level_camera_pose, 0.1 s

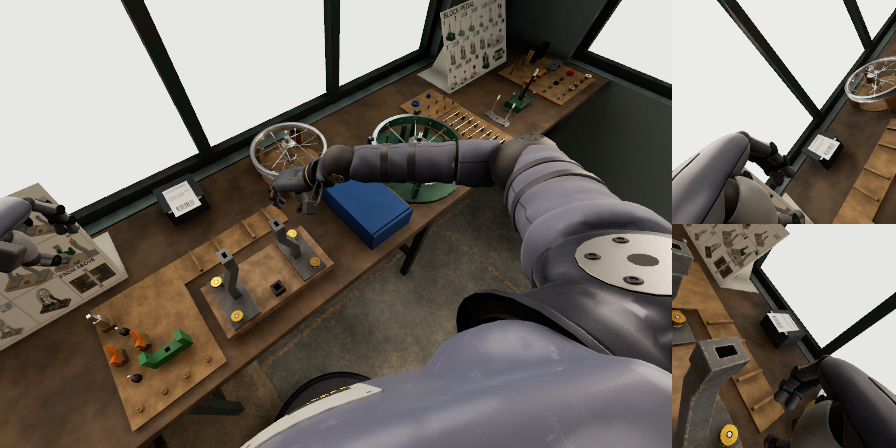R -116 601 447, -11 99 6, -93 -12 34, 33, tips 14 23 124, 24 71 126, 6 71 125, -10 40 66, -22 39 60. L -416 393 224, -4 98 20, 20 21 -96, 33, tips 15 -23 124, 24 -71 126, 6 -71 126, -10 -40 66, -21 -39 60. Base. Head -27 57. Camera 773, 0 84 55, 100 0 0
R471650362489599506407488534033t500500500i500500500m500500500r500500500l500500500 L396598306496598520520521404033t500500500i500500500m500500500r500500500l500500500 B500500500 E500500

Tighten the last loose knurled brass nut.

R470655360492600504401491512033r500500499 Li501500500 E501500
